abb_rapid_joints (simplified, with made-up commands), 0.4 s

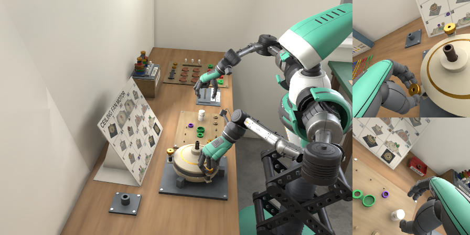R joints 98 75 -84 136 62 -76 63, 442 -208 150, 0 1 -100, 100 1 0, 51, tips 15 14 124, 23 80 125, 6 80 125, -10 40 66, -22 39 60. L joints 129 79 -125 141 53 -84 93, 411 275 106, -1 1 -100, -88 -48 0, 19, tips 15 -30 124, 24 -65 125, 6 -63 124, -10 -41 61, -21 -39 55. Torso joints 232. Base. Camera 456 1283 926, 7 -85 -52, -99 -10 3
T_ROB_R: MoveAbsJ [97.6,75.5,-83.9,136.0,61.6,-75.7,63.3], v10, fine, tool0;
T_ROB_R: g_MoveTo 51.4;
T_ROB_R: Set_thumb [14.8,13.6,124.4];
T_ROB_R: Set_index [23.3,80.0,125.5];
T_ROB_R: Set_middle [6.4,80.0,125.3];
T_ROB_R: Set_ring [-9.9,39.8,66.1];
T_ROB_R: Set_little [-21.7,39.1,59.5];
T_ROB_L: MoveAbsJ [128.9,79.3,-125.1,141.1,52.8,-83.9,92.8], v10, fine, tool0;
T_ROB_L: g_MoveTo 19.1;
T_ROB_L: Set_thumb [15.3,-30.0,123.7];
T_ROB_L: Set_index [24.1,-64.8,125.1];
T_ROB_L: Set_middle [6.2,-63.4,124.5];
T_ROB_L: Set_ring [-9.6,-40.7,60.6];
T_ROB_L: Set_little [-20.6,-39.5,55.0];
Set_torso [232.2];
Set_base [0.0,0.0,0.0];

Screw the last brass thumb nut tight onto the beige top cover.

T_ROB_R: MoveAbsJ [97.1,75.5,-84.3,135.8,61.1,-75.3,63.4], v10, fine, tool0;
T_ROB_R: g_MoveTo 51.2;
T_ROB_R: Set_thumb [14.8,14.1,124.4];
T_ROB_R: Set_index [23.3,79.6,125.5];
T_ROB_R: Set_middle [6.3,79.3,125.4];
T_ROB_R: Set_ring [-9.9,39.8,65.8];
T_ROB_R: Set_little [-21.6,39.1,59.1];
T_ROB_L: MoveAbsJ [124.2,95.6,-119.4,136.2,69.9,-56.7,26.9], v200, fine, tool0;
T_ROB_L: g_MoveTo 4.3;
T_ROB_L: Set_thumb [16.4,-45.6,118.9];
T_ROB_L: Set_index [22.6,-55.3,122.3];
T_ROB_L: Set_middle [6.0,-56.3,121.7];
T_ROB_L: Set_ring [-9.6,-41.6,57.0];
T_ROB_L: Set_little [-20.6,-39.2,52.5];
Set_torso [235.2];
Set_base [0.0,-0.2,0.0];
